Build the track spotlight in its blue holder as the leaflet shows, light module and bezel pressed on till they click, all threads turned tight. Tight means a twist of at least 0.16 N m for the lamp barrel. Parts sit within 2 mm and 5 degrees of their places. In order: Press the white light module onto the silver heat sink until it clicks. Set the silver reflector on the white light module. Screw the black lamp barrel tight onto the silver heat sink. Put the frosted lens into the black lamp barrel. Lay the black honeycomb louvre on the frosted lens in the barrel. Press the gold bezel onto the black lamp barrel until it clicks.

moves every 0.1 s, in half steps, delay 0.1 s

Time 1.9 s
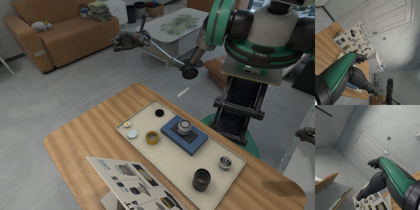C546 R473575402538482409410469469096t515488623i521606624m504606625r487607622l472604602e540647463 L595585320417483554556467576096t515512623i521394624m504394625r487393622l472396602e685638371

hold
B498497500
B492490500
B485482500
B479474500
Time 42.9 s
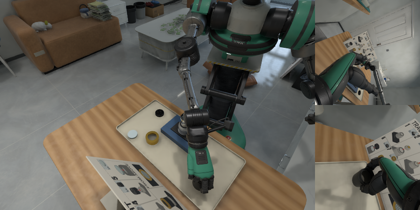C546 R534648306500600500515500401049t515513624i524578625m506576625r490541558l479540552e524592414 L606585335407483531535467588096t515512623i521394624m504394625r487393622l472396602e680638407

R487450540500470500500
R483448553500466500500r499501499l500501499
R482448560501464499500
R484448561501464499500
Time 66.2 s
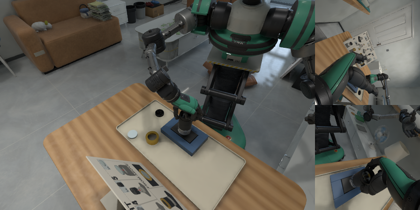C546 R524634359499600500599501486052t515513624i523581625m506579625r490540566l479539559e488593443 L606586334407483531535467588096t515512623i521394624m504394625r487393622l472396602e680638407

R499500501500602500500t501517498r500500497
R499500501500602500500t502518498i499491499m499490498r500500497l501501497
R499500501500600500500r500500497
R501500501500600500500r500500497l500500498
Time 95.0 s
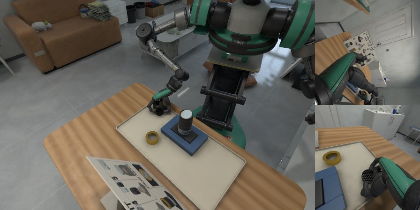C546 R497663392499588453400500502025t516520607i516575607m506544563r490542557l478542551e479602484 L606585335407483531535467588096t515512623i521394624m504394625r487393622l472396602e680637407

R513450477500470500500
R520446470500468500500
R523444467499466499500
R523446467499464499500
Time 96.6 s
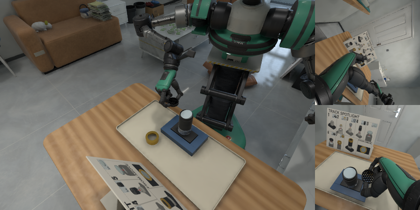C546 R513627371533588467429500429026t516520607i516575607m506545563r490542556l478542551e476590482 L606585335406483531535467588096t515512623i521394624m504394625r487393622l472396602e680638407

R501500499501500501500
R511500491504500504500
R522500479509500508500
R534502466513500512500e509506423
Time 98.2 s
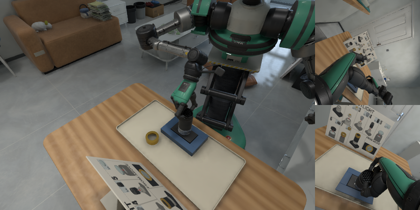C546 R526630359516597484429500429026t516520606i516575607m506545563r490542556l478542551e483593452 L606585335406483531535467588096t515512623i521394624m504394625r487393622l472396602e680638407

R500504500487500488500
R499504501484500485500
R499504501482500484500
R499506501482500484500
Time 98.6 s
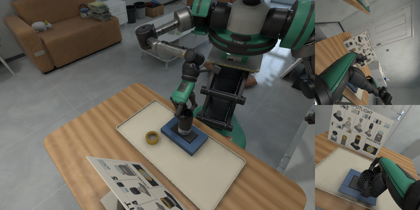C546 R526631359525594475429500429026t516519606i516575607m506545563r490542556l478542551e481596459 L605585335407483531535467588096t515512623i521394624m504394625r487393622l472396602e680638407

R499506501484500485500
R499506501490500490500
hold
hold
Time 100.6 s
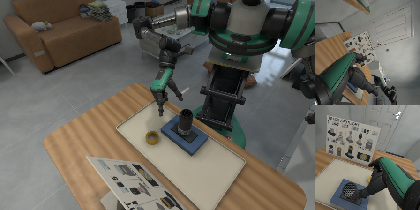C546 R508617360533588467429500429070t516489623i515603624m506543574r490540565l478540558e476589472 L606585335406483531535467588096t515512623i521394624m504394625r487393622l472396602e680638407

Rl501500501
hold
hold
R500500500
Rl500500501
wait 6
R486518500500496497500t500507501i500497501
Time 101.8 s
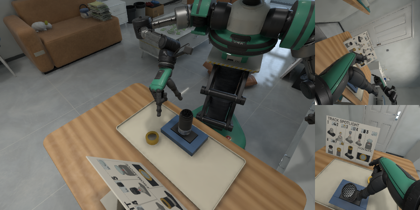C546 R508617360533588467429500429072t515488623i515605624m506544574r490540566l479540560e476589472 L606585335407483531535467588096t515512623i521394624m504394625r487393622l472396602e680638407

R470542500498490496500t500512501i500492501
R456564500497484494500t500514501i500488502
R445580498494478495500t500505500
R440588496493476493500t500504500i500495500
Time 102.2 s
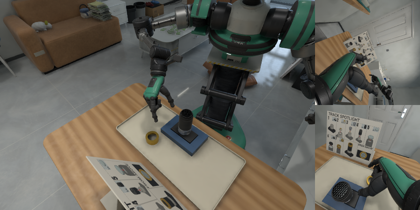C546 R500630359540587470438501422052t515502624i515594626m506544574r490540566l479540560e476592477 L606585335406483531535467588096t515512623i521394624m504394625r487393622l472396602e681638407

R439588498493478493500i500497500e502510510
R439586498493478493500i500501500e504516498
R442582498494478495500t500507500i500497500m500500499l500500499
R455568499496482496500t499500500i500499500m499500500l500499500
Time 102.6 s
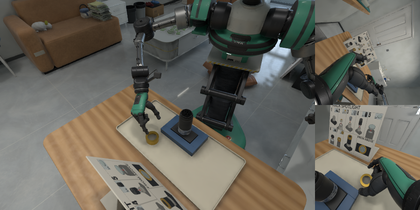C546 R488649358549583474453501412049t515504624i515592626m506544574r490540566l479540559e477596477 L606585335406483531535467588096t515512623i521394624m504394625r487393622l472396602e680638407

R466546498496488496500t500504500i500497500m500500499
R483522501t500497500i500500499m500500501
hold
Ri500501500
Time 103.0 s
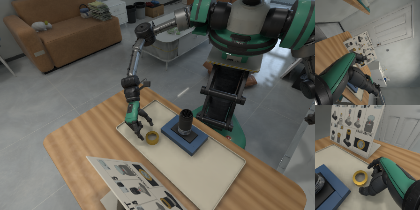C546 R484655358552582475458500409047t515505624i515590625m506544574r490540566l478539560e478600475 L605585335406483531535467588096t515512623i521394624m504394625r487393622l472396602e680638407

R500500500
R501502499
R510506493
R521512487
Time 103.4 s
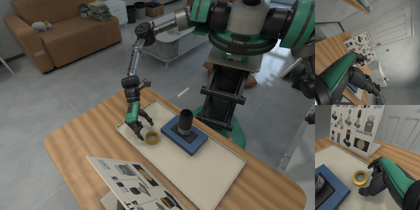C546 R484655358552582475457500410049t515504624i515591626m506544575r490540566l478539560e478600475 L605585335406483531535467588096t515512623i521394624m504394625r487393622l472396602e680638407

R521518487
R517522491
R511524494
R507522496
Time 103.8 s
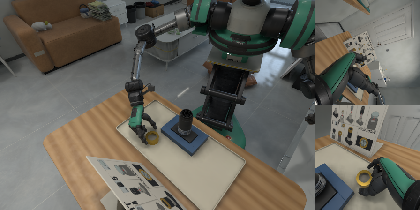C546 R488660355552582475457500409049t515504624i515591626m506544575r490540566l478539560e479602472 L606585335406483531535467588096t515512623i521394624m504394625r487393622l472396602e680638407

R504512498
hold
hold
hold
Rt500505500i500496500
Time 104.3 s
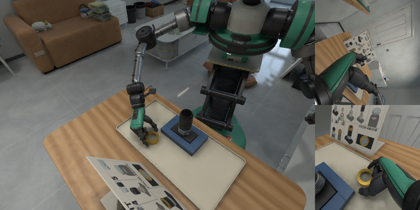C546 R489662355552582475457500410049t515504624i515591626m506544575r490540566l478539560e480603472 L606585335406483531535467588096t515512623i521394624m504394625r487393622l472396602e680638407

hold
Ri500496500
Rt500504500i500496500
Rt500504500i500496500
Rt500504500i500496500
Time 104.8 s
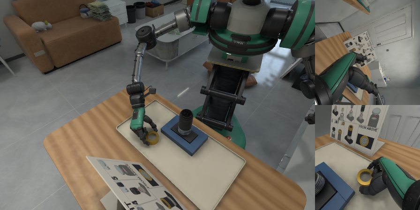C546 R489661355552582475457500410039t515510624i515584626m506544575r490540566l478539560e480603472 L606585335406483531535467588096t515512623i521394624m504394625r487393622l472396602e680638407

Rt500504500i500496500
R500500500i500500499
Rt500503500i500496500m500500499
Rt500509499i501490499m500500497r500501498l501501498
Rt500513499i501485499r500500497
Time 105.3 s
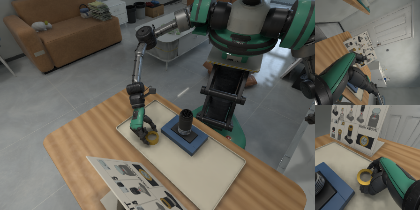C546 R488662355552582475457500410035t515513624i515582625m506544573r490540565l479539559e480603472 L606585335406483531535467588096t515512623i521394624m504394625r487393622l472396602e680638407

Rm500500497r500500497l501501497
Rt501515498i501484498m500500497r500500497
Rm500500497r500500497l501500498
Rm500500497r500500497l500500498
Rm500500497r500500497l500500498
hold
R500490500m500500497r500501497l500501498
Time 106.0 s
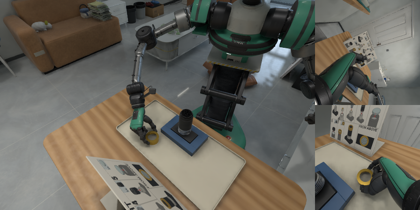C546 R489662355552582475457500410035t515513624i515581625m506544567r490540559l479540554e480603472 L606585335406483531535467588096t515512623i521394624m504394625r487393622l472396602e680638407

R500474500
R500456500m500500497l500501498
R500442500
R500426500m500501498r500501499l500501498e489468506
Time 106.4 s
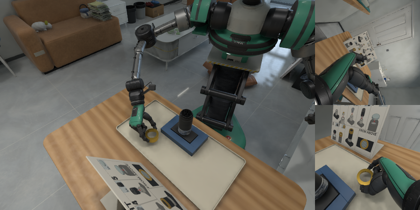C546 R488654355552582475457500410035t515513624i515581625m506544564r490541557l478541552e479600473 L606585335407483531535467588096t515512623i521394624m504394625r487393622l472396602e680638407

R503408500
R513398504
R529400510r499502499
R547410517
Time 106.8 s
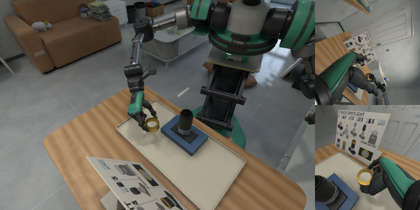C546 R491633356552582475457500410035t515513624i515581625m506545563r490542556l478542551e476593476 L605585335407483531535467588096t515512623i521394624m504394625r487393622l472396602e680638407

R569428523
R570446525
R556464519
R536478512
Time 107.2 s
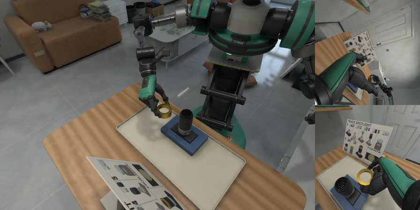C546 R504621361551582475457499410035t515513624i515581625m506545563r490543556l478542550e475589480 L606585335407483531535467588096t515512623i521394624m504394625r487393622l472396602e680638407

hold
hold
R500500500
hold
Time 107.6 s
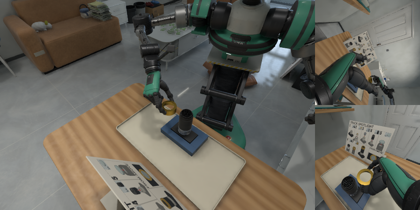C546 R506620362552582475457500410035t515513624i515581625m506545563r490543556l478542550e475589480 L605585335407483531535467588096t515512623i521394624m504394625r487393622l472396602e680638407

R511500500
R530500498
R547500497
R557500498e501498482
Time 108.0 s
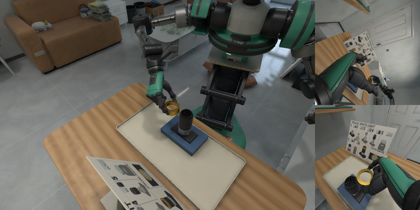C546 R512620361552582475457500410035t515513624i515581625m506545563r490543556l478542550e476589478 L605585335406483531535467588096t515512623i521394624m504394625r487393622l472396602e680638407

R558500497
R554498495
R541506497
R520516499
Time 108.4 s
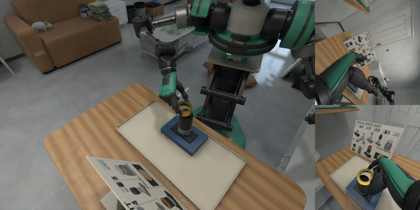C546 R523621361552582475457500410035t515513624i515581625m506545563r490543556l478542550e476590475 L606585335407483531535467588096t515512623i521394624m504394625r487393622l472396602e681638407

R504520501
R499518501
R500516500
R500516500t500515498
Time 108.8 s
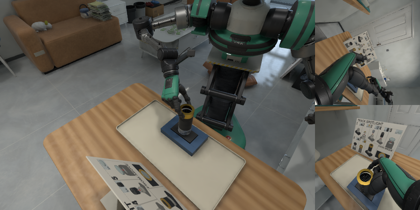C546 R524625361552582475457500410035t515513624i515581625m506545563r490543556l478542550e476591475 L605585335406483531535467588096t515512623i521394624m504394625r487393622l472396602e681638407

R500516500
R500514500
R500510500
hold
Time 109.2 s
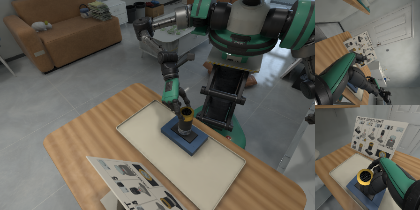C546 R524628360552582475457500410035t515513624i515581625m506545563r490543556l478542550e476592475 L606585335406483531535467588096t515512623i521394624m504394625r487393622l472396602e681638407

hold
Rt500511499i501488499
Rt500504500i501496500
Rt500499500i500501500
Rt500499500i500501500
Rt500498500i500502500
R501498501t500498500i500502500
R501490501t500497500i500503500
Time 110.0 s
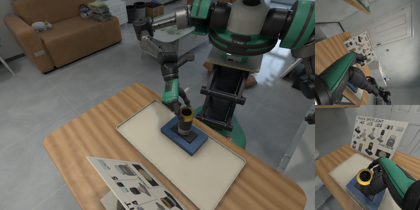C546 R524628361552582475457500410039t515510624i515584625m506545563r490543556l478542550e476592475 L606585335407483531535467588096t515512623i521394624m504394625r487393622l472396602e681638407

R500484500
R500480500i500501500m500499503r500499502l500499501
R500480500t500503500i500496500m500499512r501497510l501497509
R500486500t500509500i500490500m500499511
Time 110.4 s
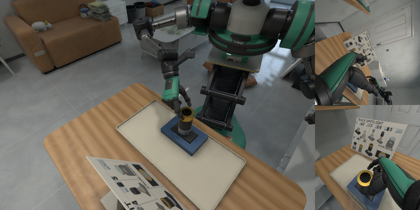C546 R524624361552582475457500410041t515509624i515585625m506543567r490542559l478540553e476591475 L606585335407483531535467588096t515512623i521394624m504394625r487393622l472396602e680638407

R500494500t500502500i500498500
Rt500506500i501494500m500500501r500500501l500500501
Rt500502500i500496500m500500501r500500501l500500501
Rt500503500
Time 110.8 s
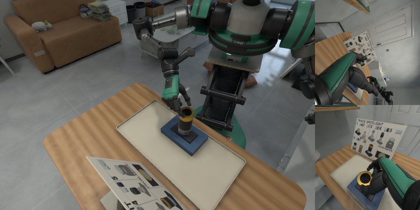C546 R524623361552582475457500410030t515515624i515577625m506543574r491540565l479539559e476591475 L606585335407483531535467588096t515512623i521394624m504394625r487393622l472396602e681638407

R500502500t500503500i500497500
R500508500t500501500i500499500
R501516501t500505499i500494499m500500499r500500499l500500499
R501520501t501510498i501489498m500500497r500500497l501500497
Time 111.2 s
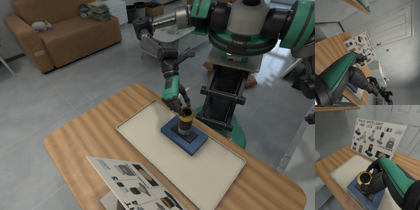C546 R524624360552582474457499410027t515517624i515575625m506543574r491540566l479539560e476592475 L606585335407483531535467588096t515512623i521394624m504394625r487393622l472396602e680638407

R501524501503500500500t501514498i501485498
R501530501m500500497r500500497l501501497
R501536501m500500497r499500497l501500497
Rt499511498i500489498m500500497
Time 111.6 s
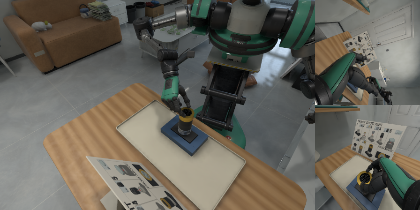C546 R523625360552581473457497410024t517519624i517572625m506543571r490540562l479539556e476592475 L606585335407483531535468588096t515512623i521394624m504394625r487393622l472396602e680638407

Rt499509499i500492499m500500497r500500497l500500498
R504536501t498507499i499494499m500500497l500500498
Rt498506499i499495499m500500497r500501497l500501498
R504534501t498505499i498496499m500500497
R504524501m500501498l500501499
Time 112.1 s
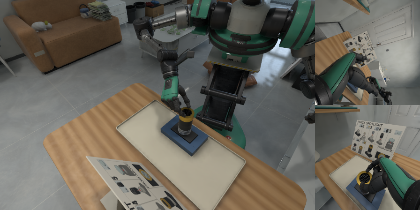C546 R523625360552581472457497410024t518519624i518572625m506543566r490541558l479540553e476592475 L606585335407483531535468588096t515512623i521394624m504394625r487393622l472396602e680638407

R504514501t498508499i499492499r500501499l500501499
R504504501t498511498i499489498m500501499
R504496501t499512498
R501492501t500505499i500495499m500500501r500500501l500500501e498488496
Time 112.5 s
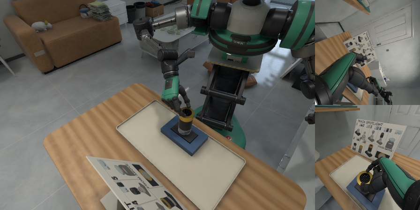C546 R524625361552582474457499410020t516521624i516568624m506545564r490541557l478541552e476592475 L606586335406483531535467588096t515512623i521394624m504394625r487393622l472396602e681638406

R500492500t500491501i499514502m500500506r500499502l501498503
Rt500481501i499523502m500498508r500499506l500499505
R500498500t500483501i499519501m500499508l500499504
Rt500490500
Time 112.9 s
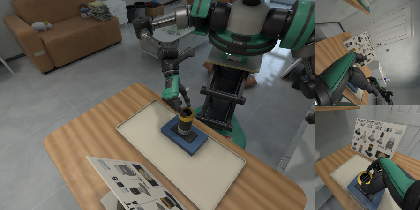C546 R524624361552582475457500410034t515513624i515581625m506543571r490540561l479539556e476590474 L606585335406483531535467588096t515512623i521394624m504394625r487393622l472396602e681638406

R500502500r500500502l500500502
R500510500r500500502
R500518500l500500502
R500520500r500500502
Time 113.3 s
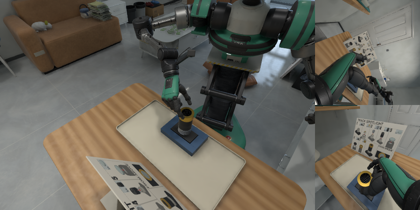C546 R524625361552582475457500410044t515506624i515587625m506543574r490540565l478539558e476591474 L606585335406483531535467588096t515512623i521394624m504394625r487393622l472396602e681638406

R501518501
R501512501l501500501
hold
hold
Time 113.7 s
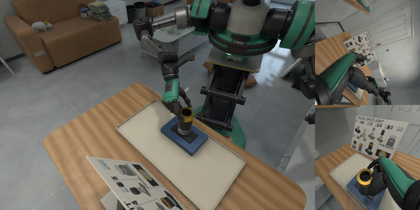C546 R524628361552582475457500410044t515506624i515587625m506543574r490540566l479539560e476592475 L606585335406483531535467588096t515512623i521394624m504394625r487393622l472396602e681638406

Rt500503500i500496500
Rt500505500i500494500
Rt500505500i500494500
Rt500505500i500499500
Rt500504500
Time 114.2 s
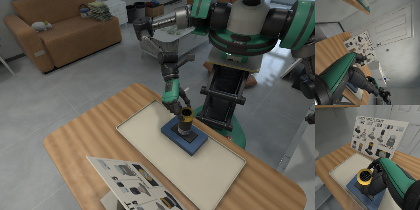C546 R524628361552582475457500410037t515511624i515583625m506543574r490540566l479539560e476592475 L606585335406483531535467588096t515512623i521394624m504394625r487393622l472396602e681638406

hold
Rt500502500i500495500
Rt500507500i500489500m500500498r500500498l500500498
Rt500512499i501484499m500500497r500500497
Rt501513499i502484499m500500497l501500497
Rt501515498i502484498m500500497r500500497
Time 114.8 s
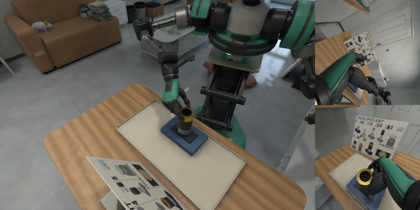C546 R524628361552582475457500410035t515513624i515581625m506543571r491540563l479539557e476592475 L606585335406483531535467588096t515512623i521394624m504394625r487393622l472396602e681638407

R500496500m500500497r500500497l501500497
R500492500m500500497
R500488500m500500497r499500497l500500498
R501486501m500500497r499500497l500500498
hold
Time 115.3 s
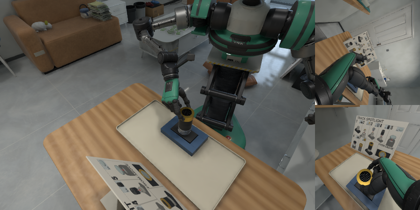C546 R524627361552582476457500410034t514513624i515581625m506543567r490540560l479539554e476592474 L605585334406483531535467588096t515512623i521394624m504394625r487393622l472396602e681638406

Rt502515498m500500497r500501497l500501498
R499492501
hold
Rt503515498m500501499r500501499l500501499
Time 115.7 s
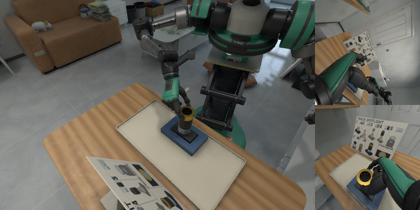C546 R524626361552582475457500410034t514513624i515581625m506544564r490541557l479540552e476591475 L605585334406483531535467588096t515512623i521394624m504394625r487393622l472396602e681638406

R500498500
hold
R501500501i501485498m500501499r499502499
R501502501
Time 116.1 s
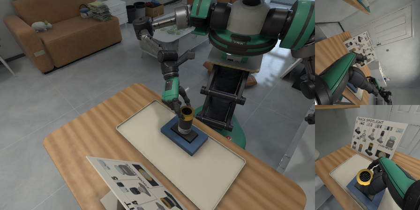C546 R524626361552582476457500410035t515513624i515581625m506544563r490541556l478541551e476591474 L605585335406483531535467588096t515512623i521394624m504394625r487393622l472396602e681638406

R499506501
R499506501
R501506501t501508500i501492500
R501500501t501500500i501500500
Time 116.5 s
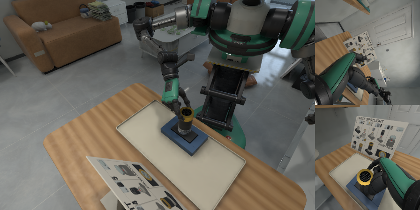C546 R524628361552582476457500410035t515513624i514581625m506545562r490543556l478541551e476592475 L605585335406483531535467588096t515512623i521394624m504394625r487393622l472396602e681638407

Rt500499500i500501500
Rt500498500i500501500
Rt500498500i500501500
Rt500497500i500502500
R497490503t500495500i500506500m500499502r500499502l500500502
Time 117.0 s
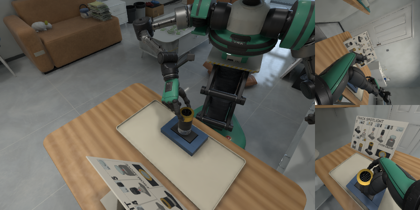C546 R524628361552582475457500410039t515510624i515584625m506545562r490543556l478541551e476592475 L606585335406483531535467588096t515512623i521394624m504394625r487393622l472396602e681638407

R490474505t500493500i500507500m500499506r500498504
R481462515t500496500i500504500r500499503l501498505
R474456528t500492500i500507500m500500506r500499506l500499503
R466452542t500490500i500509500m500500506
